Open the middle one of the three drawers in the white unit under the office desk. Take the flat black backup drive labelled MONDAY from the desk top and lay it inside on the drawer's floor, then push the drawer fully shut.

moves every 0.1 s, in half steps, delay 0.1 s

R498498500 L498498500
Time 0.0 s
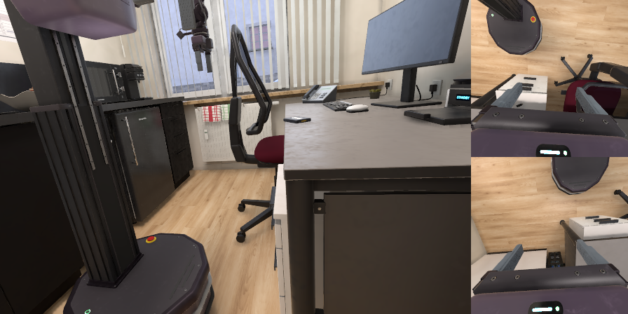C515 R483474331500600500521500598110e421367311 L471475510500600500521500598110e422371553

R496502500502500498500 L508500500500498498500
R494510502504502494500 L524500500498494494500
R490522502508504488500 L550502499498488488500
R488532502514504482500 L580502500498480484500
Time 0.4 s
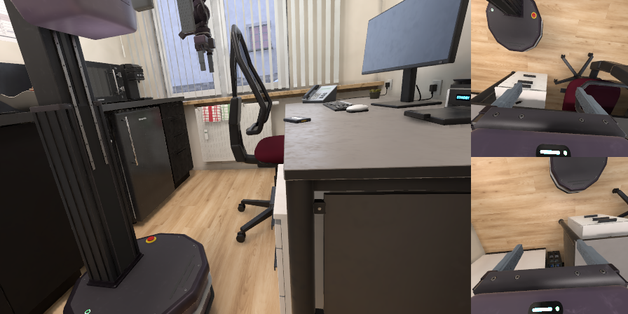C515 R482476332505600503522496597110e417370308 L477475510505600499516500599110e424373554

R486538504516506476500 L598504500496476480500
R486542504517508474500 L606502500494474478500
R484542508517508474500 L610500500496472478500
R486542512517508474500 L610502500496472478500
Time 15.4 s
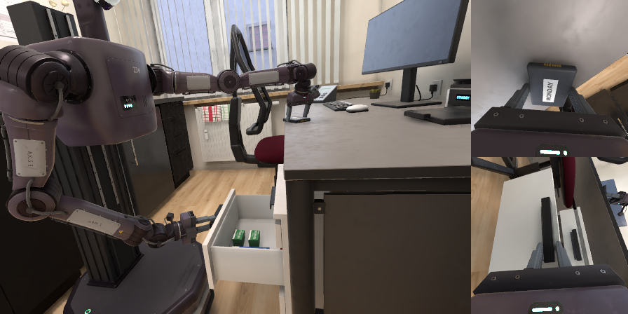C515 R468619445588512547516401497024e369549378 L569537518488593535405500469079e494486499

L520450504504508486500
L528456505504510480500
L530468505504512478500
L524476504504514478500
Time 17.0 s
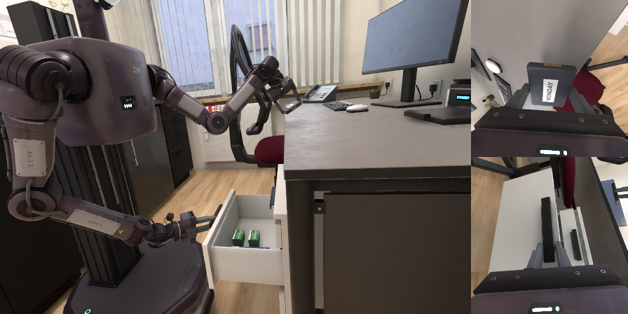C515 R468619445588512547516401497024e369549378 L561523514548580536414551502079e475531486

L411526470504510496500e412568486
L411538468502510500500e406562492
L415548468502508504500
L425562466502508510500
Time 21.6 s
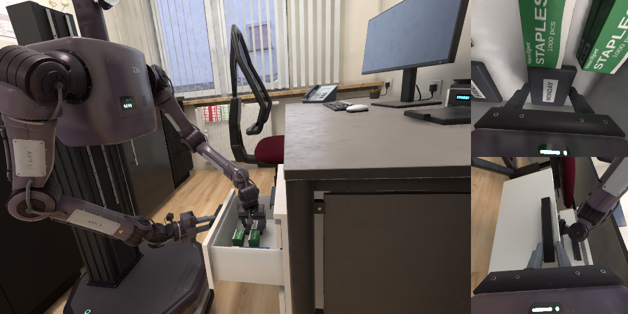C515 R468618445588512547516401497024e369549378 L508649476508593537402500520079e447547502

hold
hold
hold
hold
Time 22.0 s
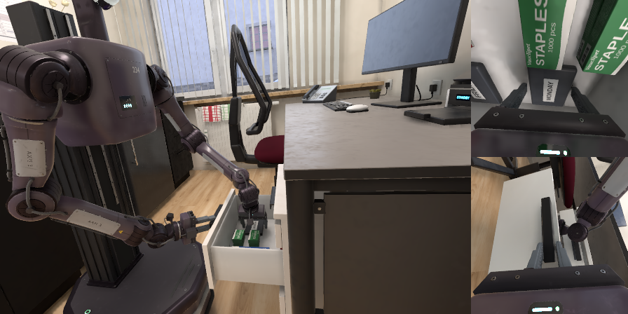C515 R468618445588512547515401497024e369549378 L508649475508593537402500520096e447547502

hold
hold
L498484498e488504502
L498468498e476506508
L496450498
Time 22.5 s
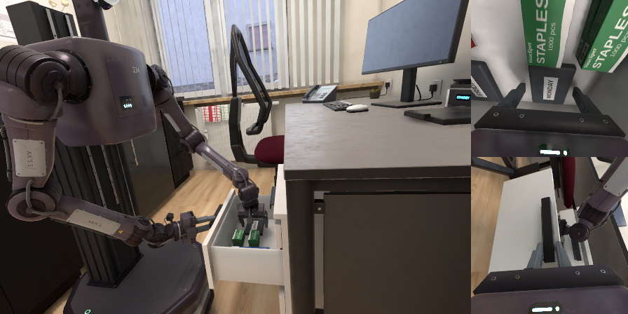C515 R468618445588512547515401497024e369549378 L508646475508593536402500520096e445548503

L498432498
L498416498
L498406498
L500404500
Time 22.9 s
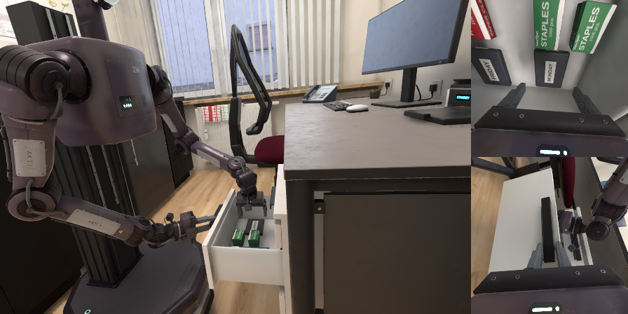C515 R468618445588512547515401497024e369549378 L507628475508593536402500520096e437549507

R502498502 L500404500
R510498500 L500404500500500496500
R522498498 L500406500500500492500
R544498491 L500424500500500490500e482506490
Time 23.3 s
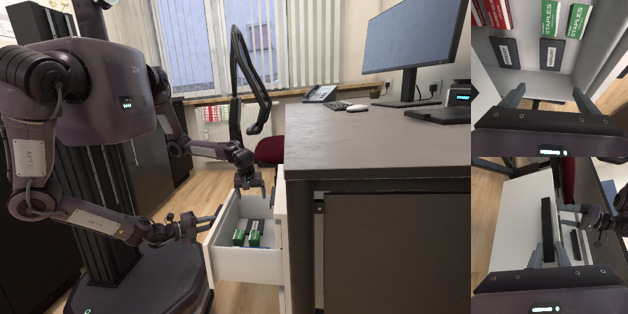C515 R470618445588512547515401497024e370550379 L508607475511593536402504520096e429551505

R564498487 L502448498500500490500e490504496
R586498482 L502474498
R598498480
R604498478
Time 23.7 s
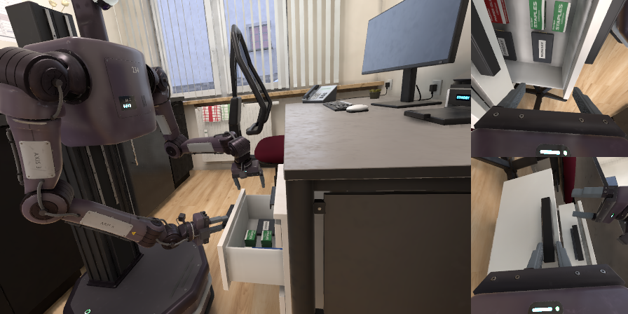C515 R484618442588512547515401497024e377552379 L508600475515592535402508520096e427552504

R604498478 L498498500500500498500
R598498480 L498498500
R592498480
R584498482
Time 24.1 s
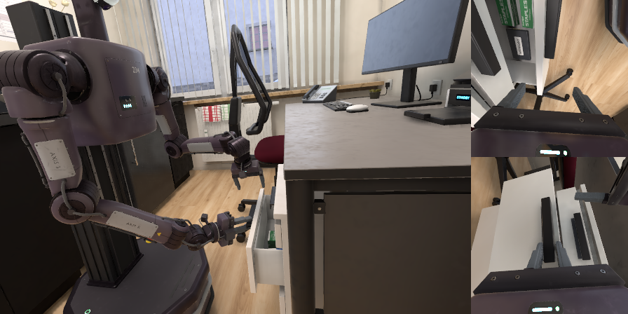C515 R508619437588512547515401497024e398555380 L508600475516592535403509520096e427552505

R574498485
R558498487
R546498491
R534498493
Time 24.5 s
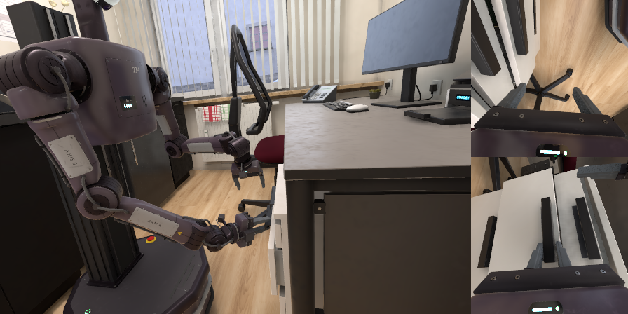C515 R521619434588512547515401497024e408554380 L508600475516592535402509520096e427552505

R528498495
R520498496
R512498498
R512498498
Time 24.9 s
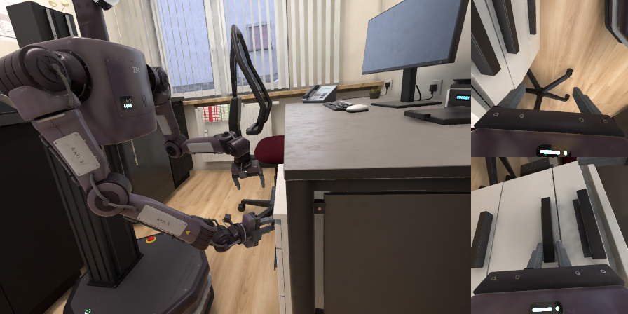C515 R526619433588512547515401497024e415553381 L508600475516592535403509520096e427552505

R514498498
hold
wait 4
L502500500
hold
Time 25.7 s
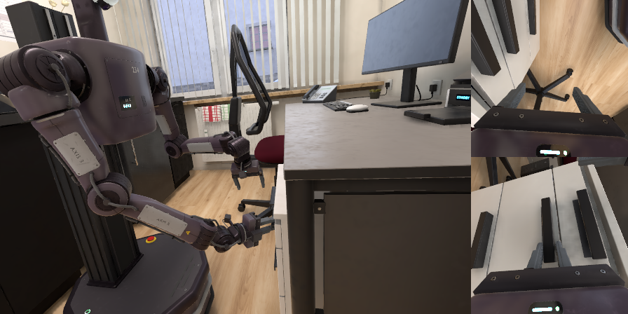C515 R526619433587512547515401497024e415552381 L508600475516592535403509520096e427552505

hold
hold
R500500500500500500500
hold
hold
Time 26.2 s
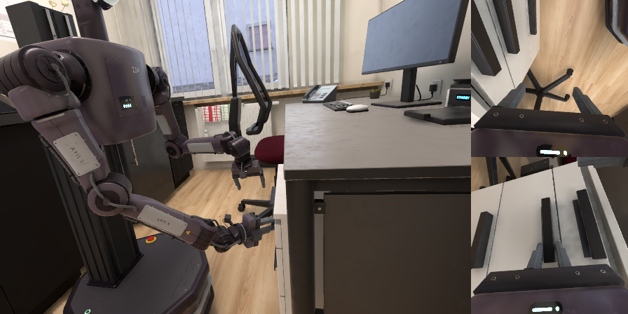C515 R526619433587511547514401497024e415553380 L508600475516592535402509520096e427552505

hold
R498498500500500500500
hold
hold
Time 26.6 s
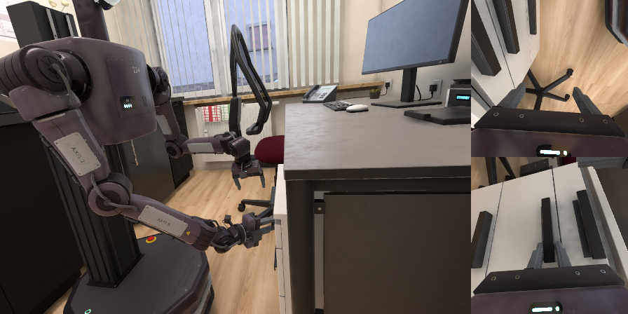C515 R526619433587511547514401497024e416553381 L508600475516592535402509520096e427552505

hold
R498498500500500500500
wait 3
R498498500500500502522
hold
hold
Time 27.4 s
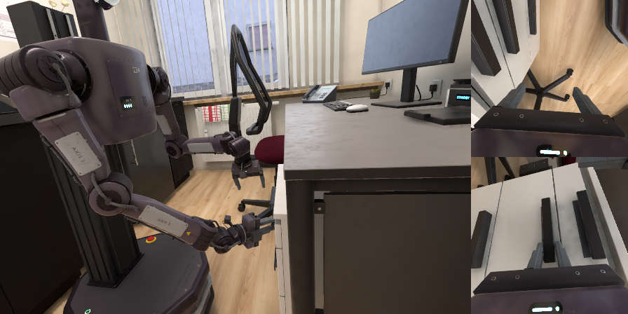C515 R526619433587510547513401497024e416552381 L508600475516592535402509520096e427552505

hold
hold
hold
hold
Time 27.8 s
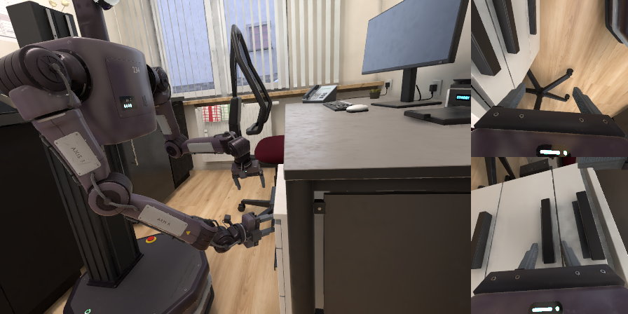C515 R526618433587511547513401497046e415552381 L508600475516592535402509520096e427552505

R496498496502500504500 L494496502
R490498496502502506500 L486490506
R468500497 L476482514
R444498497500500502500 L466476521
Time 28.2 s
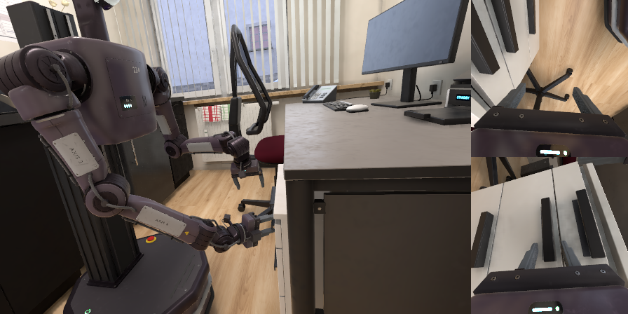C515 R524618433587513547516401496046e410554380 L506599476516592535403509520096e424552505

R432500497 L462474525
R434498497 L462476525
R450498499 L472482519
R468498501 L482488510
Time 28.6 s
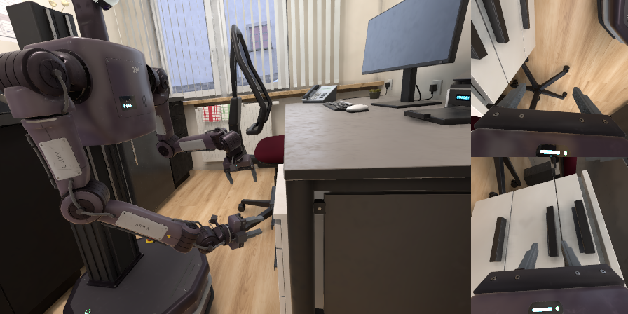C515 R511618432587514547517402497046e399555378 L499594481516592535403509520096e416551507

R484498498 L492492504
hold
L498498500
hold
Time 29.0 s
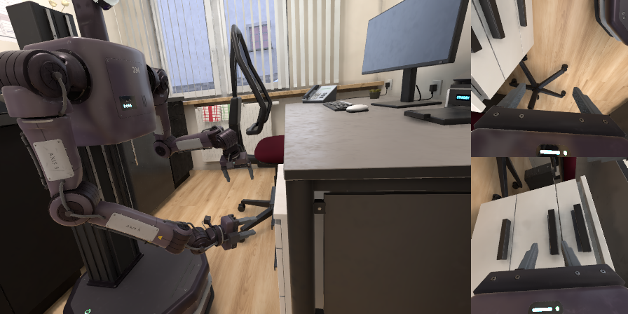C515 R507618432587514547517402497046e394555377 L497592482516592535402509520096e413551507

hold
hold
R500500500
R500500502 L498498498
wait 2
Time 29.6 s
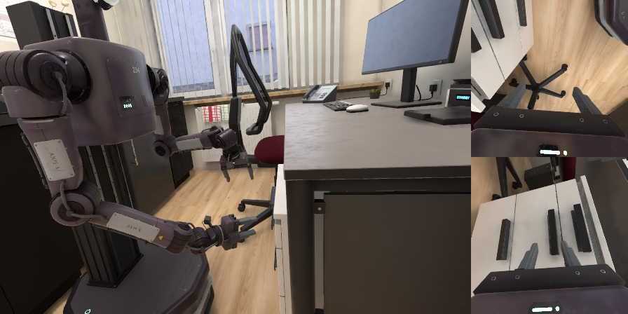C515 R507618432587513547517402497046e395555377 L497592482516592535402509520096e413551507

hold
hold
hold
hold
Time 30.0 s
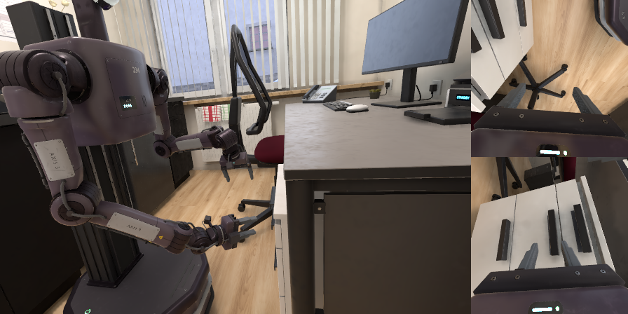C515 R507619432587513547517402497046e395555378 L497592482516592535402509520096e413551507

hold
hold
hold
hold
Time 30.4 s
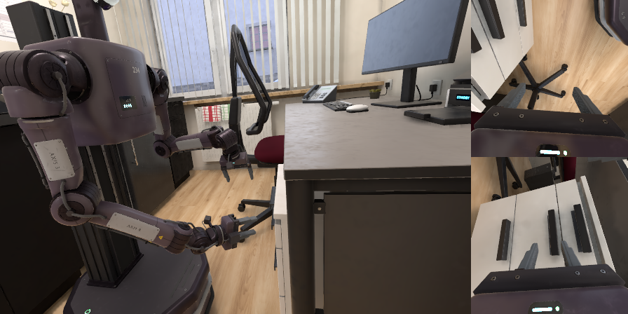C515 R507619432587513547517402497046e395555377 L497592482516592535402509520096e413551507

done
